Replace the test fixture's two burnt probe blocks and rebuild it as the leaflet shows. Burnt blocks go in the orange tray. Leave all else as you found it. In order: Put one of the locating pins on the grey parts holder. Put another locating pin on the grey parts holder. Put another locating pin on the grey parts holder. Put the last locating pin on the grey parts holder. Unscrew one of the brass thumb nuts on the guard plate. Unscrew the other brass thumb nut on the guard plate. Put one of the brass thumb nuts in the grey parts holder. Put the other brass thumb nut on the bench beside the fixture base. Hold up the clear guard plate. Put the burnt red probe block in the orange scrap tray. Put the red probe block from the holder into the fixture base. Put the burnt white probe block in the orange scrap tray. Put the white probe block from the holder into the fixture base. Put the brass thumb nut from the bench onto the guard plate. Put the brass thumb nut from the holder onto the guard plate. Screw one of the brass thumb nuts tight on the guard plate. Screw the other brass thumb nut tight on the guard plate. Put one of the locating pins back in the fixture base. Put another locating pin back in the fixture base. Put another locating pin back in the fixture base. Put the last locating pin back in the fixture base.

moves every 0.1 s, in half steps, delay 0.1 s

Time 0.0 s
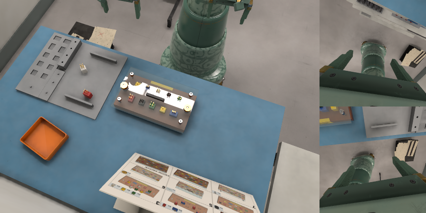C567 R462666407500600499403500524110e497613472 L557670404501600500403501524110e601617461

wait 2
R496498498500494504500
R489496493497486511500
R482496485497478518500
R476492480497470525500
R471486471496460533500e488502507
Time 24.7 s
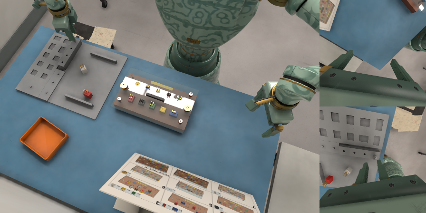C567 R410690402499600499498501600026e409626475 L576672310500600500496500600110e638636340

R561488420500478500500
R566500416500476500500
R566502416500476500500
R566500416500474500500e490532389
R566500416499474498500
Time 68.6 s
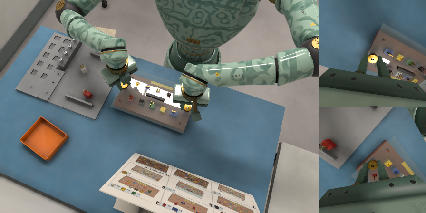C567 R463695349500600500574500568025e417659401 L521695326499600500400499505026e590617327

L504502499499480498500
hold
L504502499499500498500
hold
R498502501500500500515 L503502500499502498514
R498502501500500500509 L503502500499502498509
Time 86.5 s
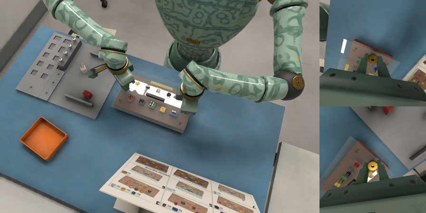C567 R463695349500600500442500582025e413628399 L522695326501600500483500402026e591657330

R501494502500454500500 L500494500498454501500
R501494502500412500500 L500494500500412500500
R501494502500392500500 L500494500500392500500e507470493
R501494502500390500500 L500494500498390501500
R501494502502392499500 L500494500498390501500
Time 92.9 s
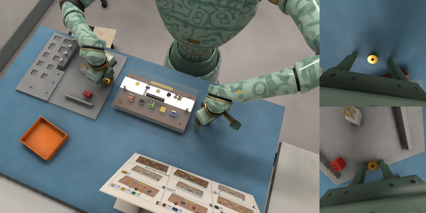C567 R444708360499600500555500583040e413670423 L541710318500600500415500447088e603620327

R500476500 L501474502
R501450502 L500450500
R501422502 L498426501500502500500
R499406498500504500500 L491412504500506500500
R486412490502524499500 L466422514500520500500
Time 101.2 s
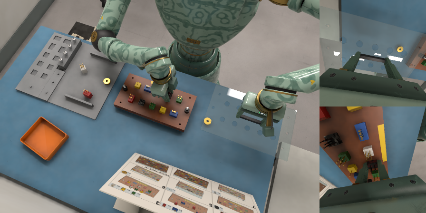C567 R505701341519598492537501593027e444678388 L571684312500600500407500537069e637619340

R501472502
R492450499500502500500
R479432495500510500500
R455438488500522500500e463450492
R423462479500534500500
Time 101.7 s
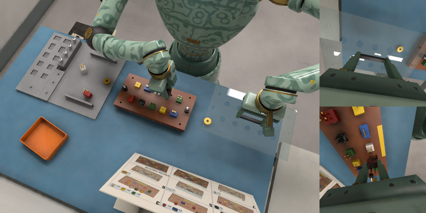C567 R503691340519598491540501592027e440669384 L571684312500600500407500537069e637619340

R404484475500542500500
R398494474500546500500
R400498473500546500500
R399498472498546501500
R399498472498546501500e471496528
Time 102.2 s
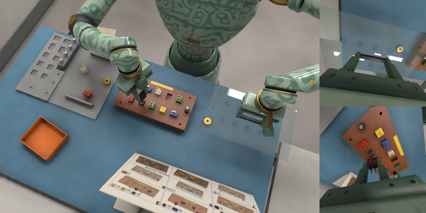C567 R478686334515598485572500570027e427664392 L571684312500600500407500537069e637619340

R398500474500546500500e476498525
R398500474501546502500e479494522
R398498474500546503500
R398498474498546501500
R398500474498546501500
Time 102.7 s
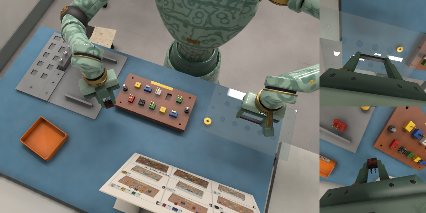C567 R450686326507598480595500532027e420662399 L571684312500600500407500537069e637619340

R398500474498546501500
R400498473498546501500
R400498473500546503500
R398498474500546503500
R398498474497546502500
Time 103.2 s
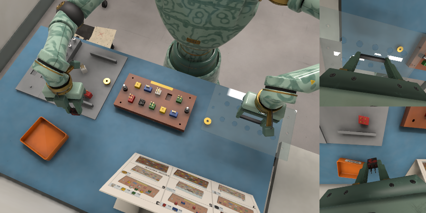C567 R421686319498598480599500489027e419658399 L571684312500600500407500537069e637619340

R400498473497546502500
R407500476500542503500
R419502479500538503500
R442506485498528504500
R470514492498514504500
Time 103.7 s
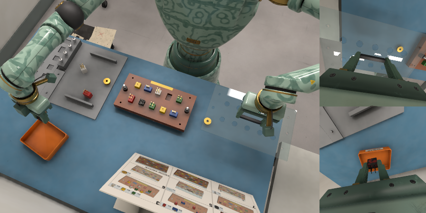C567 R395687313490598482586500450027e422650390 L571684312500600500407500537069e637619340

R490516497
hold
hold
R501498502
hold
hold
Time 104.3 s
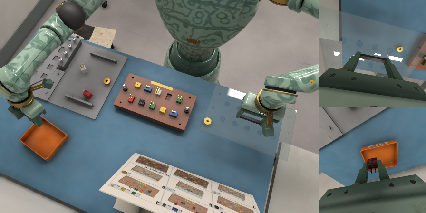C567 R391690312487598482583501444027e424649389 L571684312500600500407500537069e637619340

R502518496
R501536492
R501548494
R500550497
R500542500
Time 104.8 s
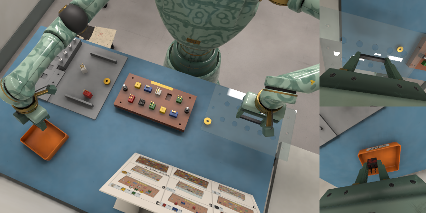C567 R391698310487598483583501444027e426650387 L571684312500600500407500537069e637619340

R501530502
R501520502
R501516502
hold
hold
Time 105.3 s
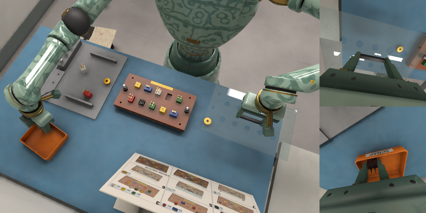C567 R391705310487598482583501444027e427654387 L571684312500600500407500537069e637619340

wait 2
R498500501500500500515
R498500501500500500508
hold
R501498502
R501486502
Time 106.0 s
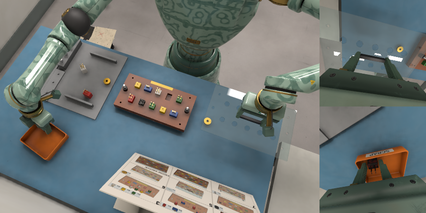C567 R391706310487598482583501444035e427654387 L571684312500600500407500537069e637619340

R501466502
R502444503
R506426508
R521426522503498498500
R543444546508496494500
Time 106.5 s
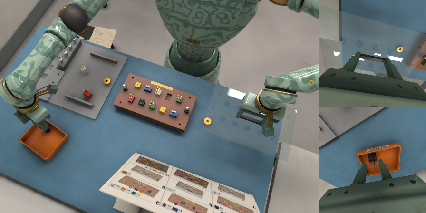C567 R392695311487598482583501444035e425651388 L571684312500600500407500537069e637619340

R560470563511496492500
R568488572511494492500
R571498575514492492500
R572500577514494492500
R573502575513494491500
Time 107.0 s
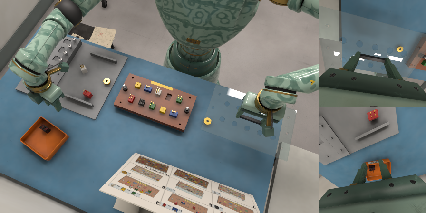C567 R408687327492599490586501449035e416656401 L571684312500600500407500537069e637619340

R573506575515494490500
R562516566513494491500
R544532547510496493500
R528540529508498494500
R512536513
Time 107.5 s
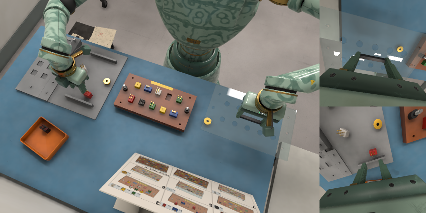C567 R425692344499600499588501453035e410657413 L571684312500600500407500537069e637619340

R503524505
hold
hold
hold
hold
hold
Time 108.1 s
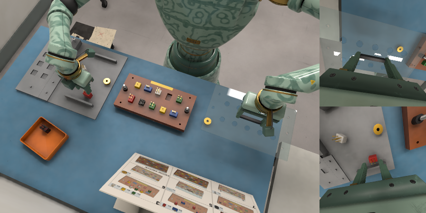C567 R426696345500600501589500454035e411659414 L571684312500600500407500537069e637619340

R501500502500500500507
hold
hold
hold
R500506500
R501518502
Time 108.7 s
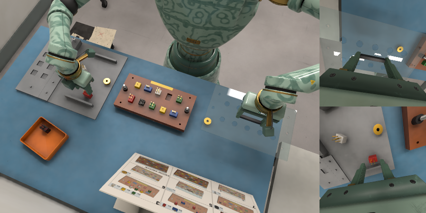C567 R426697345500600501589500454042e411660414 L571684312500600500407500537069e637619340

R501530502
R501534502
R501530502
R501524502
R501514502
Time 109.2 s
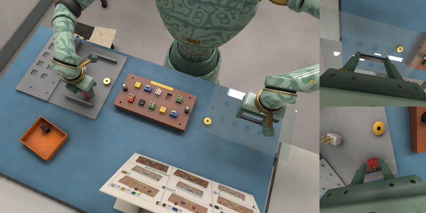C567 R426704345500600501589500454042e412664415 L571684312500600500407500537069e637619340

hold
hold
hold
R500500500500500500460
R500500500500500500460
R501498502500500500461
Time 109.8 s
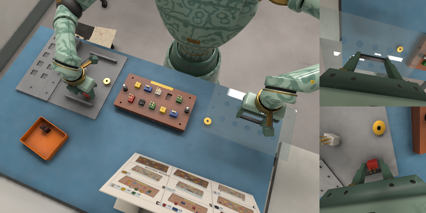C567 R426706345500600501589501454027e413665415 L571684312500600500407500537069e637619340

hold
R498488501
R498470501
R501450502
R503434500500498500500
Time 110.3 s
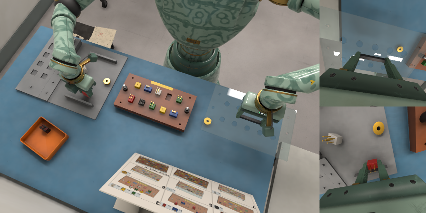C567 R426701345500600501589501454027e412663414 L571684312500600500407500537069e637619340

R520428500500488500500
R552432500500468500500
R579450498500452500500
R598476496502442499500e517486456
R605494496502436499500e525496453
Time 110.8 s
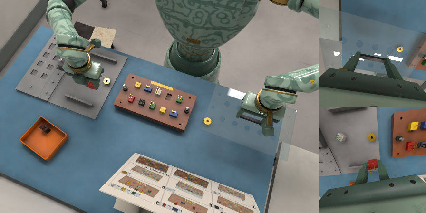C567 R442685344499600501599501485027e412653406 L571684312500600500407500537069e637619340

R608500497500432500500e530496449
R608500497499434498500e537498444
R610498495500434497500e541498444
R608498497500434497500e549498441
R608498497499434498500e556502441
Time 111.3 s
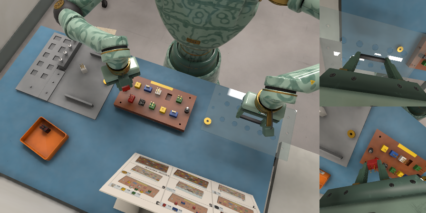C567 R469685343499600501591501542027e420652394 L571684312500600500407500537069e637619340

R608498497499434498500e561498441
R608498497500434500500
R601500497499438498500
R589502498499446498500e563502460
R565508498499462498500e546502475
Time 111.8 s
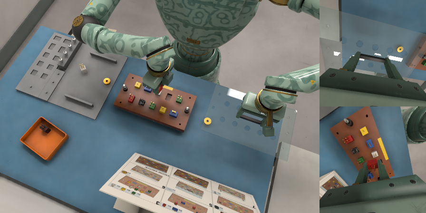C567 R498686341499600500550501587027e437652378 L571684312500600500407500537069e637619340

R534518500499480498500
R511518502499492498500
R503508500
hold
hold
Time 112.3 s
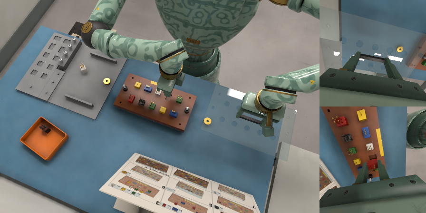C567 R504689341499600499537501593027e444655375 L571684312500600500407500537069e637619340

R500498503
hold
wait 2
R498520501
R498538501
R498540501
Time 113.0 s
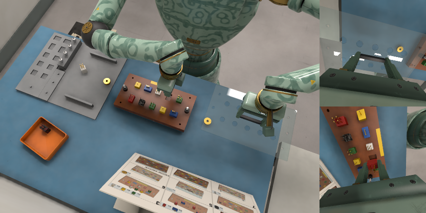C567 R504691341499600499537501593027e444656375 L571684312500600500407500537069e637619340

R500530503
R501516502
hold
hold
R498498501
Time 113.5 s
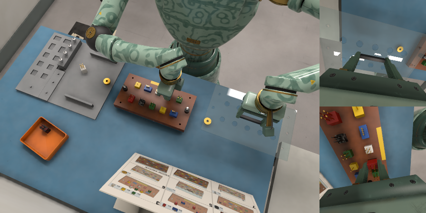C567 R504698341499600499537501593027e445662378 L571684312500600500407500537069e637619340

hold
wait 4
R501500502
R503502500
R503504500
R501504502
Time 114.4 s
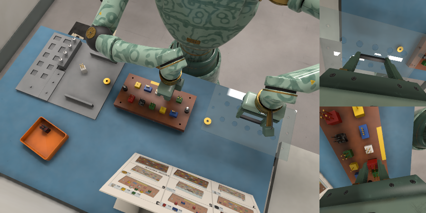C567 R505698341499600499537501593027e445663378 L571684312500600500407500537069e637619340

R500506503
R498508501
R498510501
R501510502
R501510502
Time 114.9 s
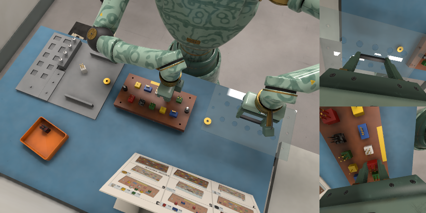C567 R504700341499600499537501593027e446664378 L571684312500600500407500537069e637619340

R500508500
hold
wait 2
R500498503500500500515
R500498503500500500505
hold
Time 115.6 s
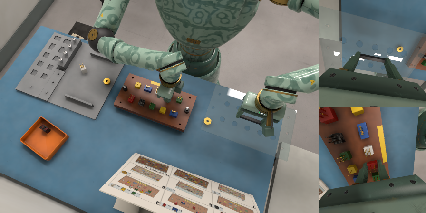C567 R504702341499600499537501593036e446666379 L571684312500600500407500537069e637619340

hold
hold
hold
R500486500
R500462500
R496446501504516502500
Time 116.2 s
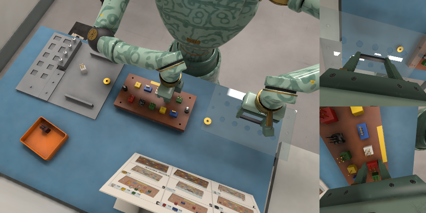C567 R504701341499600499537501593032e446665378 L571684312500600500407500537069e637619340

R487440502510542503500
R477450502513568505500e483424483
R471468501517586507500e483434490
R471482501520594508500e483444497
R471488501520596508500
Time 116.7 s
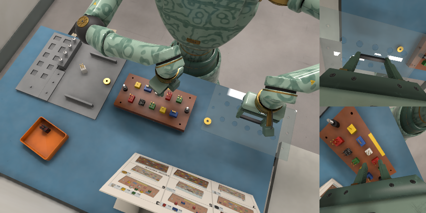C567 R500688341497599510575496565032e441647374 L571684312500600500407500537069e637619340

R471494501519596509500
R473498500519596509500
R474498499520594503500
R475496496519594499500
R477496495515596494500
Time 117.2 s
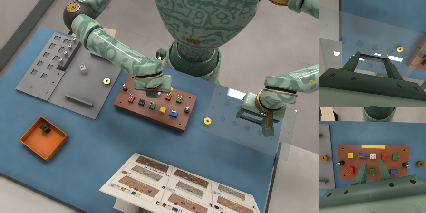C567 R492687340512595527595497470032e433636378 L571684312500600500407500537069e637619340

R478498493511596487500
R480498492507596483500
R479498488506594481500
R478498486506592481500
R476498487508590480500
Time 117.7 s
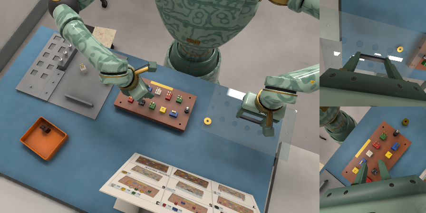C567 R486686338542590513542494409032e421638389 L571684312500600500407500537069e637619340

R476500487507584483500
R476504487507578485500
R483510490503558488500
R490520497501530492500
R497518500500512497500
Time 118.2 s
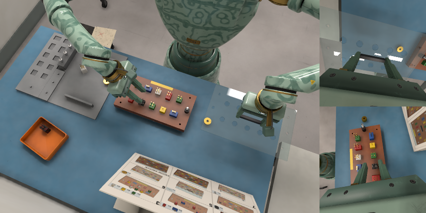C567 R480688334553583481468499405032e410642405 L571684312500600500407500537069e637619340

hold
R501500502
R500500503500500500500
hold
hold
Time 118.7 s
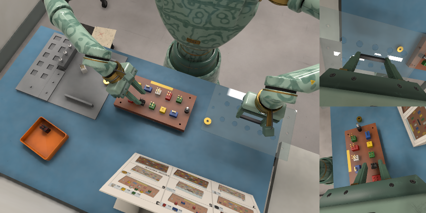C567 R480690334553582478463499407032e410643406 L571684312500600500407500537069e637619340

R501498502
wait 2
R501514502
R501528502
R501536502
R501536502e503510498
R501528502
